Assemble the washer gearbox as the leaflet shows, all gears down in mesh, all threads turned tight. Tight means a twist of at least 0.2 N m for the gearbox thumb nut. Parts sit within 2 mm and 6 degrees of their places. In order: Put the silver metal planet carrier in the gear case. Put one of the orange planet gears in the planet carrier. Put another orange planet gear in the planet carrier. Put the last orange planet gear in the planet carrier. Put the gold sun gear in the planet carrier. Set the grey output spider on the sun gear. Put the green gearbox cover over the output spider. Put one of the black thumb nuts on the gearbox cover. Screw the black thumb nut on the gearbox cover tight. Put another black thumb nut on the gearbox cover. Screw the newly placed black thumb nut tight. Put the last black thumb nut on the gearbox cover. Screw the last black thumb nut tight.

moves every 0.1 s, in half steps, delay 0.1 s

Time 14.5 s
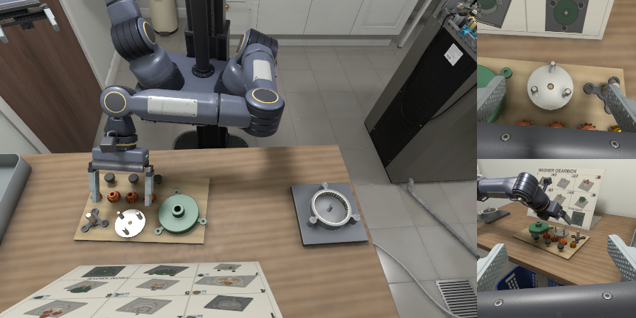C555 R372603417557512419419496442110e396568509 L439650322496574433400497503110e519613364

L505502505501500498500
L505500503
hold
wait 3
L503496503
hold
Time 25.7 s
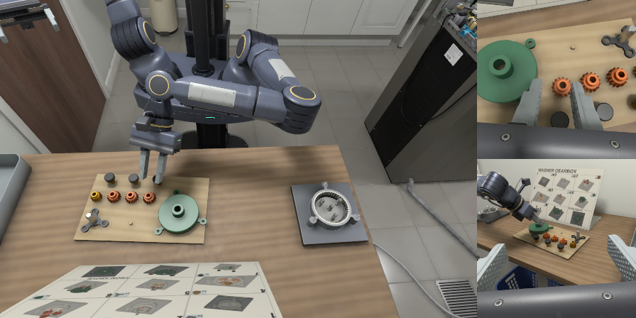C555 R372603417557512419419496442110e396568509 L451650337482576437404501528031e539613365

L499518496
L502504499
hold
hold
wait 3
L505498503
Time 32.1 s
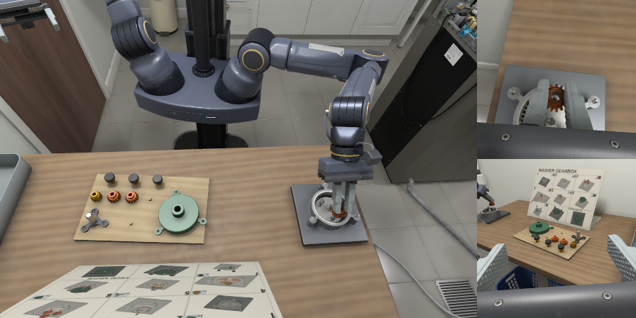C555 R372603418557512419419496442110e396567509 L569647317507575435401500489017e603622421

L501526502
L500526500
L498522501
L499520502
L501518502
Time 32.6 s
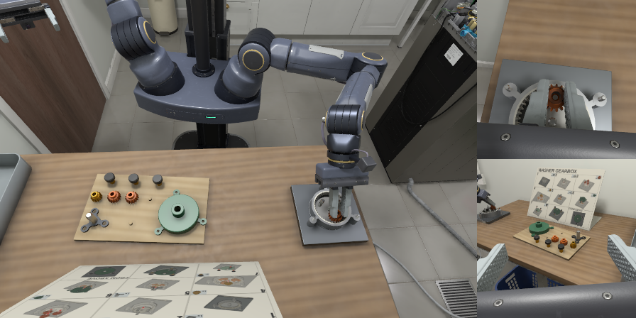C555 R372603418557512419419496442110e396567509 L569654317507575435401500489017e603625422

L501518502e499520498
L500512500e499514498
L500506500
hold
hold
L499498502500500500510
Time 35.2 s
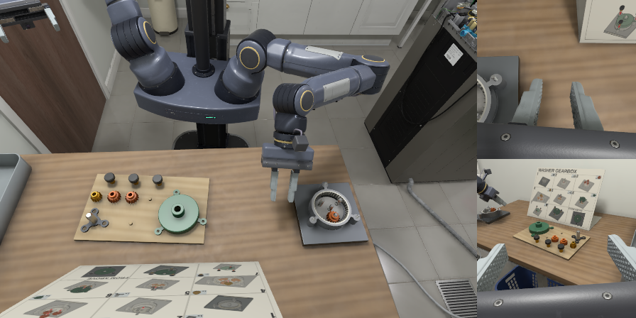C555 R372603418557512419419496442110e396567509 L530645323496575434400500507031e595617405

L393498518500514500500e452490436
L393500518500512500500e445490434
L395500518501512502500e442488439
L395498518501514502500e439488442
L395498518500514500500e433492441
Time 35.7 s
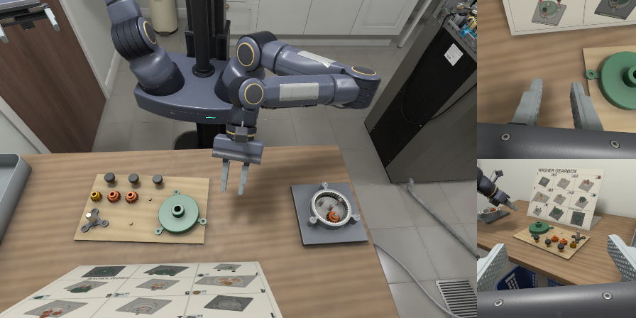C555 R372603417557512419419496442110e396568509 L501645328488575435402500519031e581614388

L397498517500514500500e425490445
L395498518500514500500e422494448
L397498519500514500500e419496453
L395500519500514500500e416494458
L397500519501512502500e412496463
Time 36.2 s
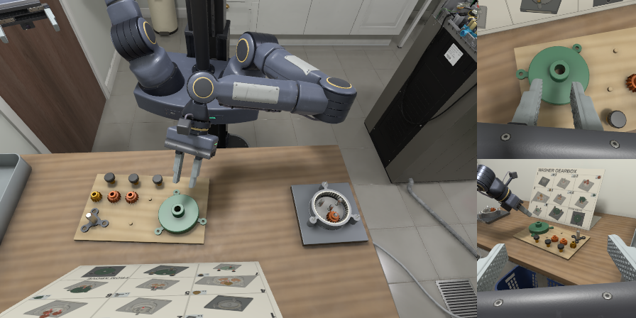C555 R372603417557512419419496442110e396568509 L471645333480576438405501532031e560612373

L395498518501514502500e411500468
L399504516500514500500e412504474
L411524509500516500500e428516480
L430542500500518500500e455530485
L461542494499514502500
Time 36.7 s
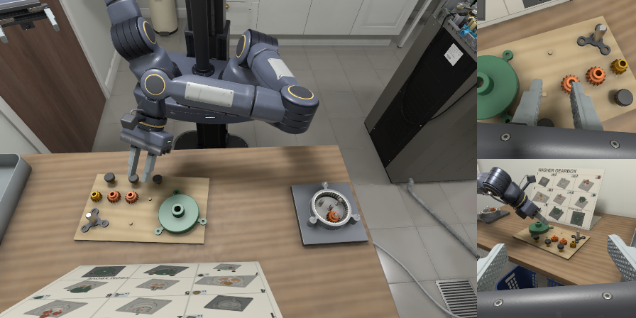C555 R372604418557512419419496442110e396568509 L443648337472576442410501544031e537613365

L482534494499510502500
L497518497
L502504499500502500500
hold
hold
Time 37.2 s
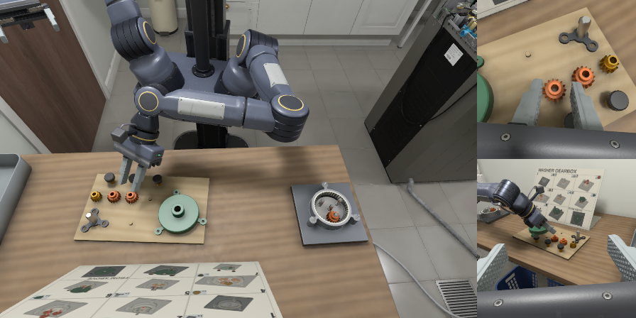C555 R372603417557512419419496442110e396568509 L438655335467576444414500551031e535618364

hold
hold
L505498503
hold
L505498503
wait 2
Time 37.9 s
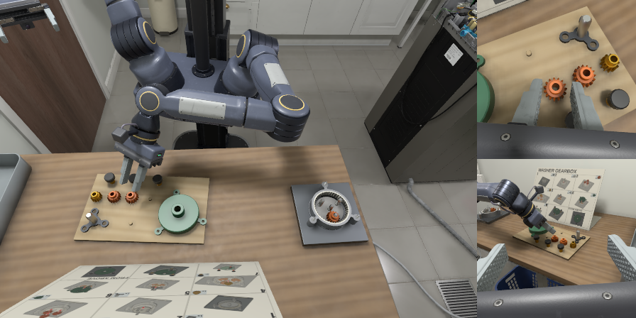C555 R372603417557512419419496442110e396568509 L438655336467576444414500551031e535617364

hold
L497514495
L493528487
L492532486
L493526487501500502469
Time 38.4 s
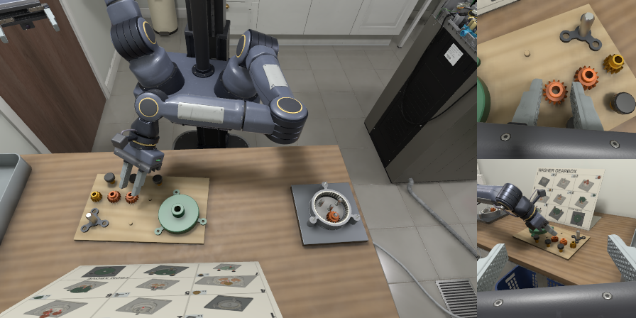C555 R372603417557512419419496442110e396568509 L437659334467576444414500551031e534619364

L496516493
L500508500
L502502501
hold
hold
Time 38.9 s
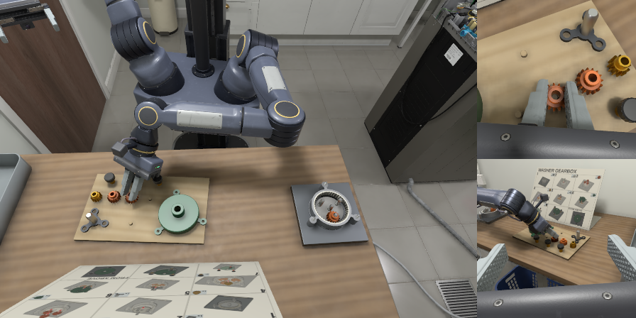C555 R372603417557512419419496442110e396568509 L436663332467576444414499551017e534622363

hold
hold
L501474502e500496500
L504450501498498501500
L521432501500496500500
L542424501500494500500
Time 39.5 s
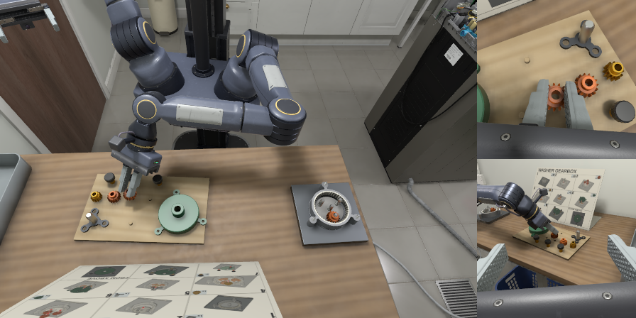C555 R372603417557512419419496442110e396568509 L437656332467576443413500550017e534620363

L574446499500488500500
L601474498500484500500e576486521
L613490497500482500500e588498526
L614494499500482500500e589498532
L612494499500482500500e584496538
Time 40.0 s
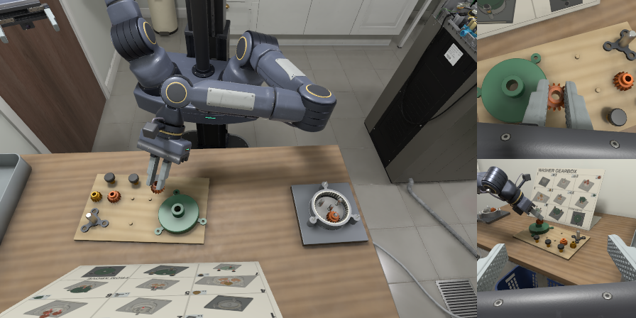C555 R372603417557512419419496442110e396568509 L460646331474575440408499539017e550613368

L609494498500482500500e582496542
L609496498500482500500e577496548
L611494497502482499500e576500552
L611494497502482499500e573500557
L609494498499482498500e568498561
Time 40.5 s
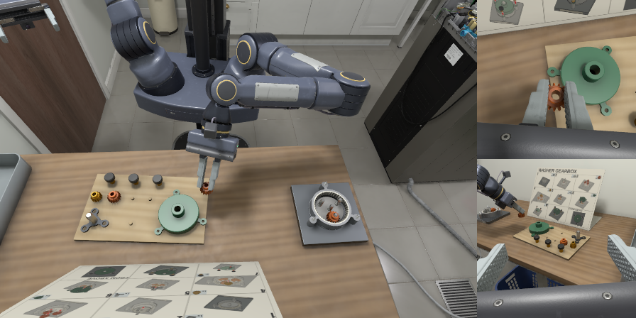C555 R372603417557512419419496442110e396568509 L490645330485576437403499522017e573612381

L610494500499482498500e564504564
L610496500500482500500
L611496497500480500500
L609494498500482500500e550506570
L609494498500482500500e545512569
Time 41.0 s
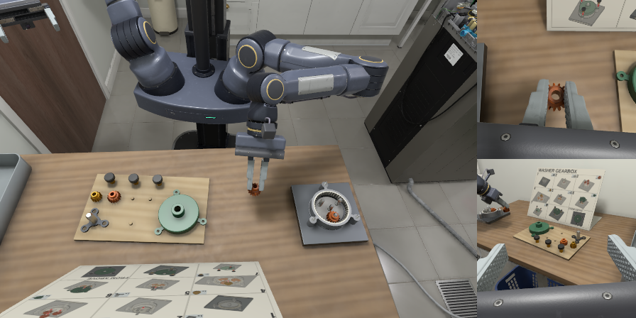C555 R372603418557512419419496442110e396568509 L521643329496576435400499505017e590613399

L609496498500482500500e536508567
L609494498499482498500e531508564
L610494500499482498500e527510561
L610496500500480500500e524508560
L609498498500480500500e518508551
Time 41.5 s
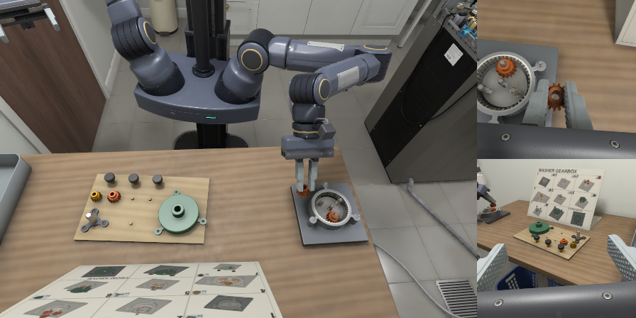C555 R372603418557512419419496442110e396568509 L551642329507576435401500488017e601616417

L599510499500482500500e514512544
L587522500500482500500e512518536
L565524501500484500500
L542520501499488498500
L519512501
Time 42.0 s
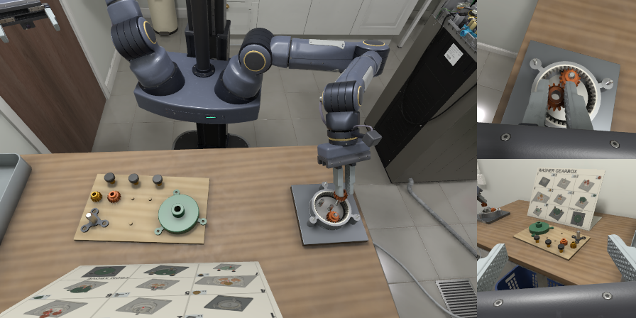C555 R372603418557512419419496442110e396567509 L574647328517576438404499472017e604619429

hold
hold
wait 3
L496500499
hold
hold
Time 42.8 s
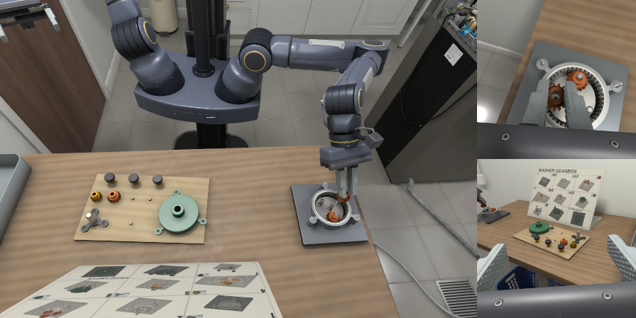C555 R372603418557512419419496442110e396567509 L575648328519576438404500471017e605620429

hold
L500510500
L500522500501500502500
L500526500
L498524501
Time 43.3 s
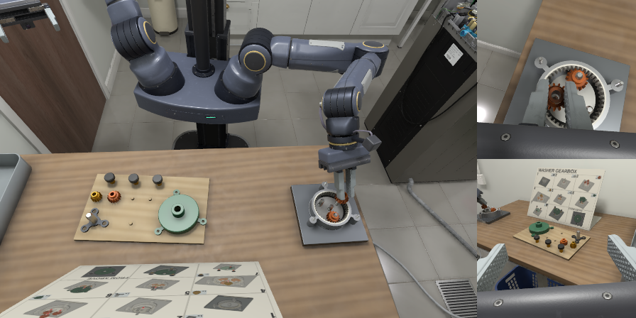C555 R372603418557512419419496442110e396567509 L575650328518576438404499471017e605621429

L498520501
L500520500
L500518500e503518503
L501516502e499518498
L499510502e500510500
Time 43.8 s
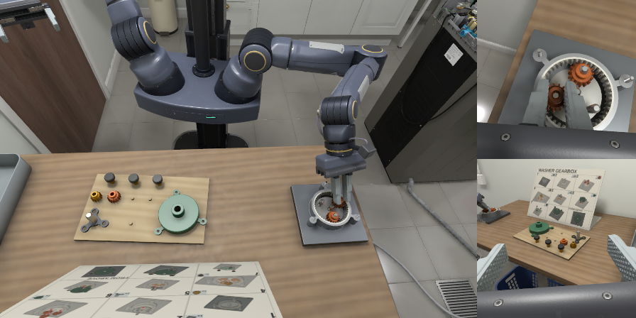C555 R372603418557512419419496442110e396567509 L575656328518576438404499471017e605625430

hold
hold
L500500500
L500500500500500500510
L500498500500500500506
hold
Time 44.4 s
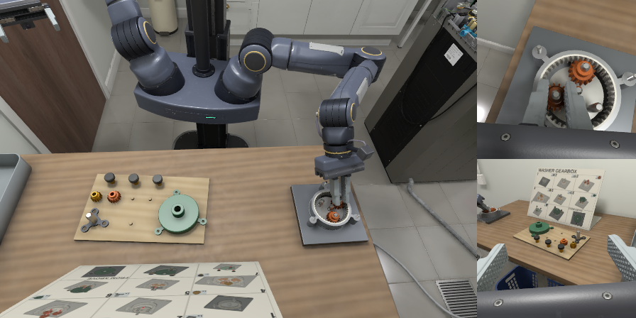C555 R372603418557512419419496442110e396568509 L575658328518576438404499471017e605626430

hold
L498500501
hold
hold
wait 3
L500476500
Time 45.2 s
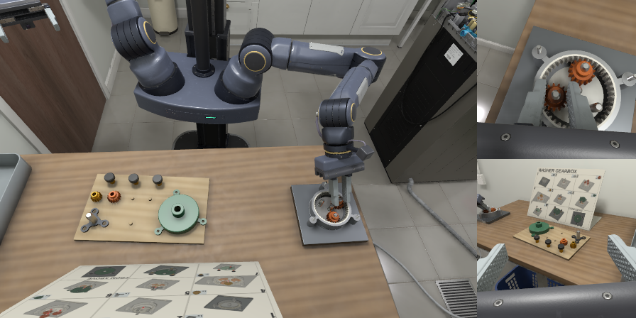C555 R372603418557512419419496442110e396568509 L575658328518576438404499471023e605626430

L496454501500500500508
L472442503498504501500
L443444503498508501500
L416462504499512498500e487476460
L398486506500516500500e486488454
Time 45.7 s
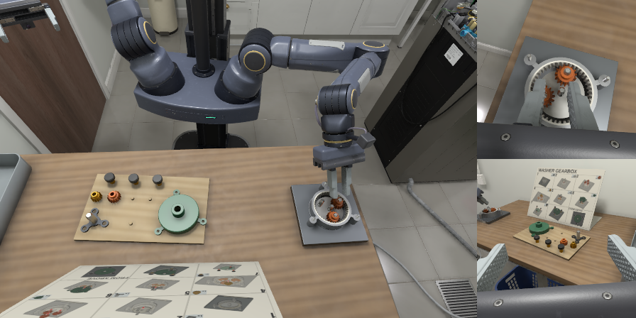C555 R372603418557512419419496442110e396568509 L569647328516576437403499474031e604619427

L392498506500518500500e482490449
L390500506500518500500e476486442
L390500506500516500500e473488437
L392498508500516500500e468490434
L392498508500518500500e464490433
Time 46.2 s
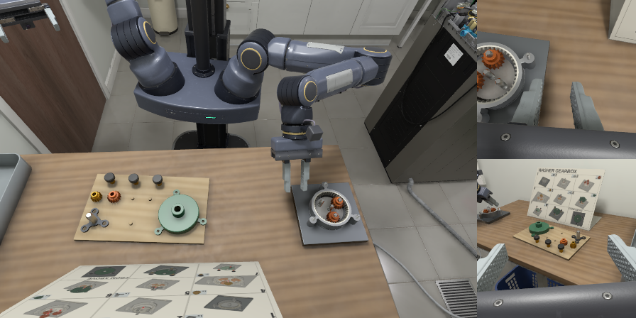C555 R372603418557512419419496442110e396568509 L539645330507576435401499489031e598615412

L389498509500518500500e456488429
L392500508500516500500e450490428
L390500508500518500500e444490430
L390498508501518502500e438494432
L390498508501518502500e431492434
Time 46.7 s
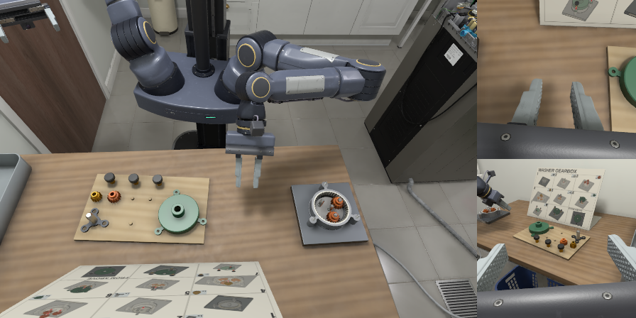C555 R372603417557512419419496442110e396568509 L510645332496576435400500505031e586612393

L392500508500518500500e430492438
L392498508500518500500e424496441
L392498508500516500500e422496446
L393498510498516501500e419498451
L391498510498518501500e416500456
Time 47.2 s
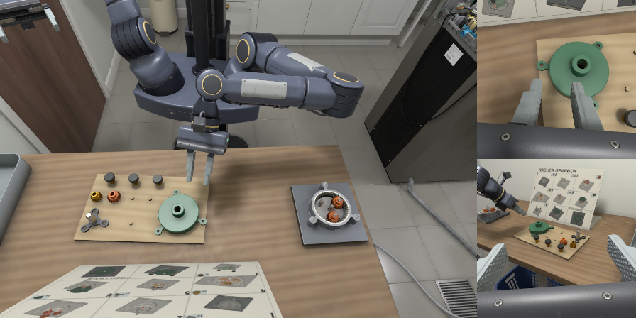C555 R372603417557512419419496442110e396568509 L479645334486576436402500521031e565610376

L393498510500518500500e416502462
L393498510501518502500
L393498510501518502500
L392500508500518500500e409506478
L394504507498518501500
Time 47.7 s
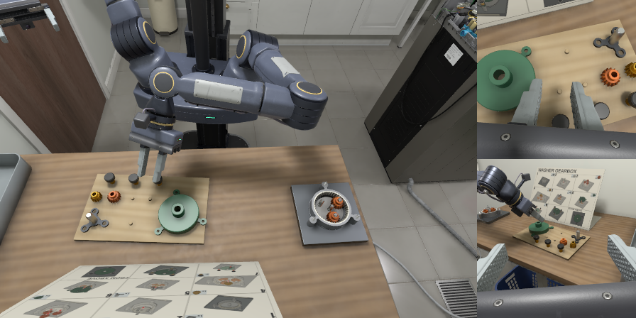C555 R372603417557512419419496442110e396567509 L449645336475576440407500537031e541610366

L408522504498522501500
L427538497499524502500
L459542492501520502500
L481536493500514500500
L497518497
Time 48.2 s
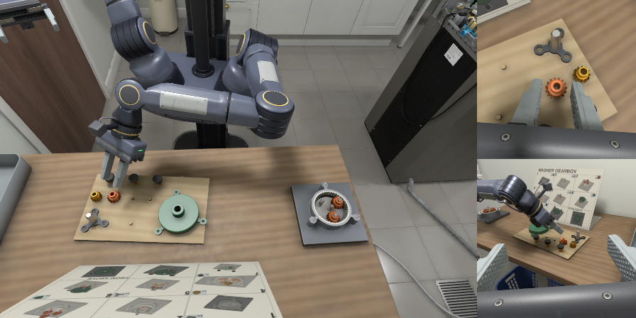C555 R372604417557512419419496442110e396568509 L427652336465576445416500554031e525615363

hold
hold
hold
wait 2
L507498502
hold
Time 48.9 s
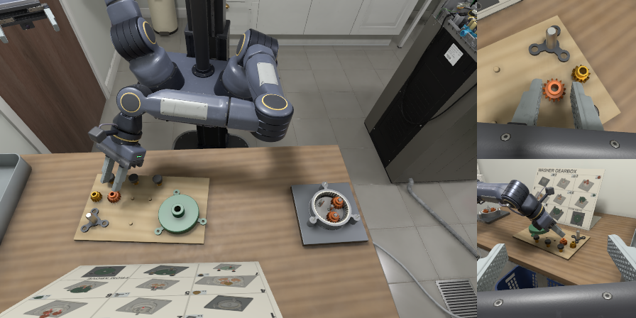C555 R372603417557512419419496442110e396568509 L426655336463576446417500556031e525617363

hold
L502498501
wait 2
L499510496e501516498
L493526489499502502500
L490532486
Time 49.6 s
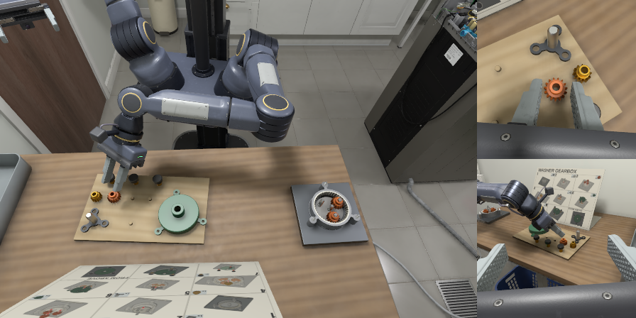C555 R372603418557512419419496442110e396567509 L426656335463576446418500557031e526618363

L491528490500500500469
L495518495
L499510496
L502502499
hold
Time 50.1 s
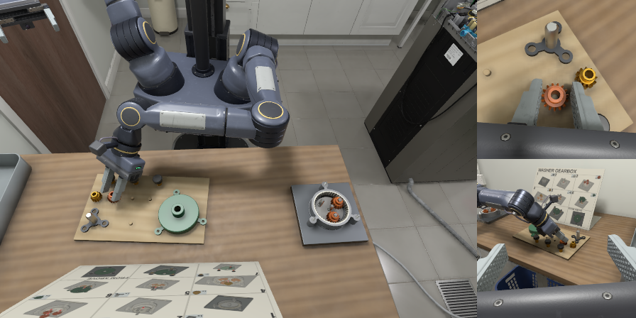C555 R372603417557512419419496442110e396567509 L424663332463575446418500557031e524622362

hold
hold
hold
hold
hold
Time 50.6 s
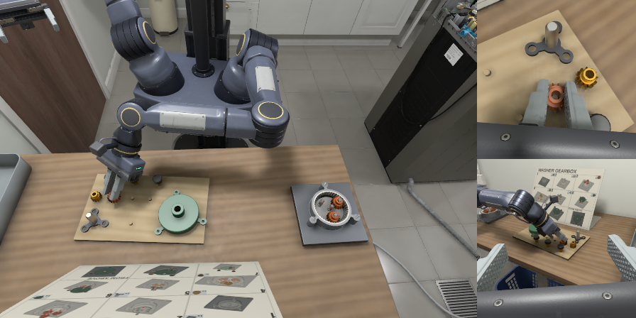C555 R372603417557512419419496442110e396567509 L424663332463575446418500557017e524622362

L502476501
L504452501
L521430501500498500500
L542426501500494500500e529464507
L574444499500488500500e554476508
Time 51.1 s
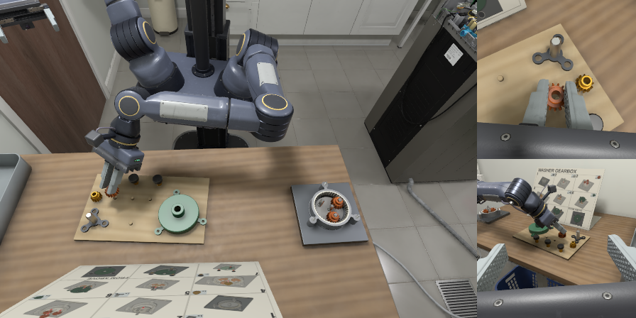C555 R372604417557512419419496442110e396567509 L427651332463575445417500556017e525617363

L598474497500484500500e573486512
L611490496500482500500e585490517
L611494497500482500500e587492523
L613494497500482500500e588494528
L613494497500482500500e585494533
